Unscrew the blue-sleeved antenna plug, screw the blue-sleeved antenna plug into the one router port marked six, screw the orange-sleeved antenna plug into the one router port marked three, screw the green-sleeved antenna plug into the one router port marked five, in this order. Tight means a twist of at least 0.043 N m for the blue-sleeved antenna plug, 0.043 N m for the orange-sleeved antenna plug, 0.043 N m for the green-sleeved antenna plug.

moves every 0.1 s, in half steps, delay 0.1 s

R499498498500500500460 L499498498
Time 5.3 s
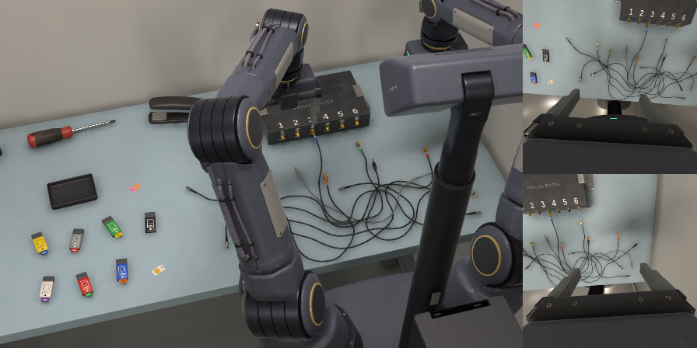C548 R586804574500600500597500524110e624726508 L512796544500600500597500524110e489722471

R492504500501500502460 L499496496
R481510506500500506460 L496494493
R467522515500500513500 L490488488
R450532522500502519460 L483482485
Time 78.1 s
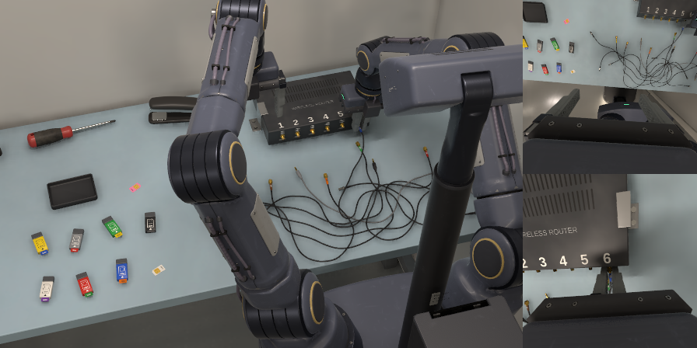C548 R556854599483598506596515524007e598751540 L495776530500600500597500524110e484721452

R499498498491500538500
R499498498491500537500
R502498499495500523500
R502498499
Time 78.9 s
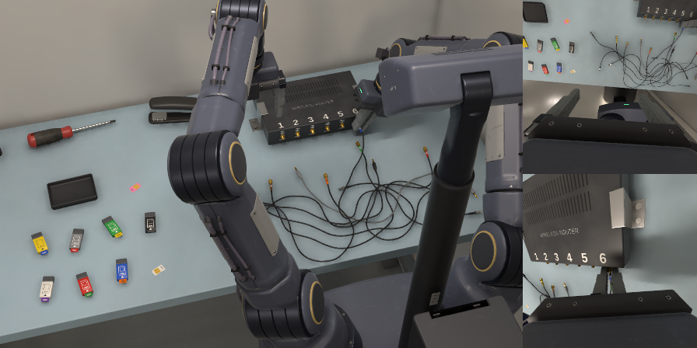C548 R556854599461592501590538523007e612755543 L495776530500600500597500524110e484721452

R502498499503500484500
R502498499508500472500
R499498496510500465500
R501500497509500462500
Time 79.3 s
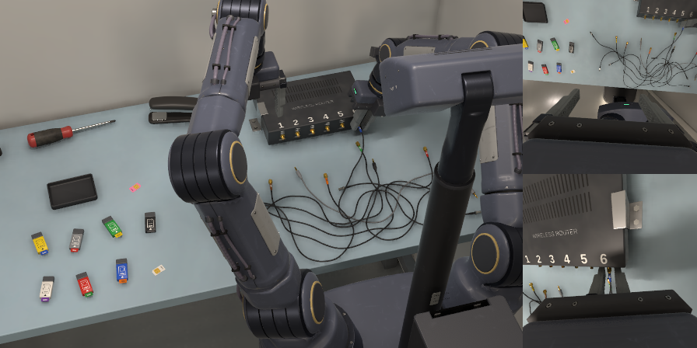C548 R556854599476597505595522524016e603752541 L495776530500600500597500524110e484721452

R503500497510500459500
R504498499511500461500
R502498499511500461500
R502498499511500461500
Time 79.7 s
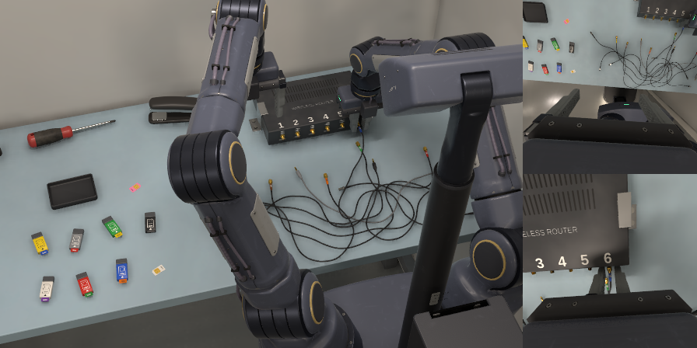C548 R556854600504599512597493524016e586751537 L495776530500600500597500524110e484721452

R501498497510500459500
R503498497510500459500
R504500499510500459500
R504500499511500461500
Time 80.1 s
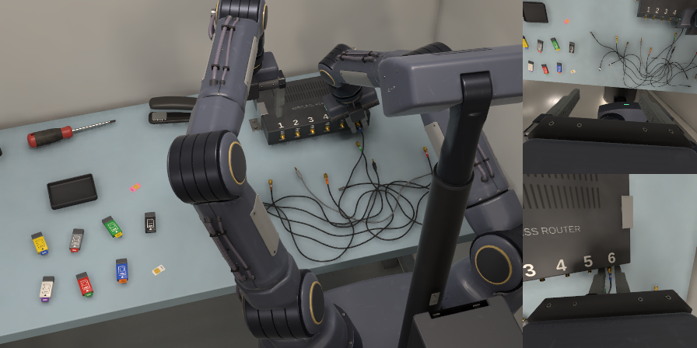C548 R557854600532593519590464523016e570755532 L495776530500600500597500524110e484721452

R502498499511500461500
R504498499509500463484
R501498497506500473500
hold
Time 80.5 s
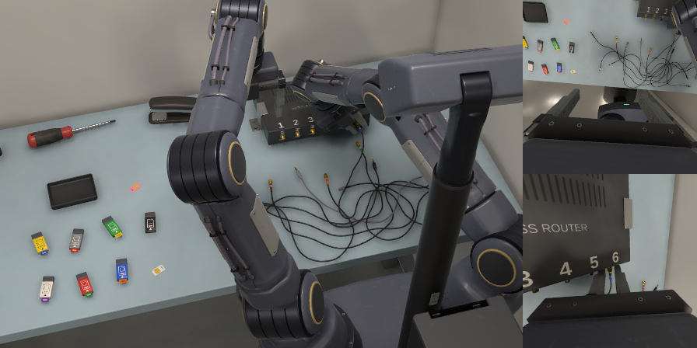C548 R557854600554581524579441520016e559763529 L495776530500600500597500524110e484721452

R501500497497500511500
R502500499493500532500
R499500498490500541500
R499500498490500541500
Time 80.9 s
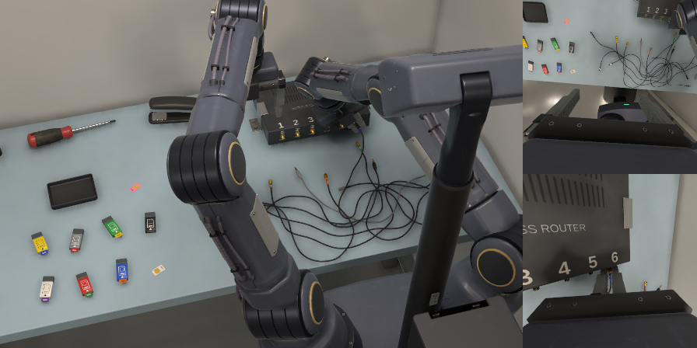C548 R557854600540589521587456522007e566757531 L495776529500600500597500524110e484721452

R499500498489500539500
R499500498491500538500
R499500498491500538500
R499498498490500541500
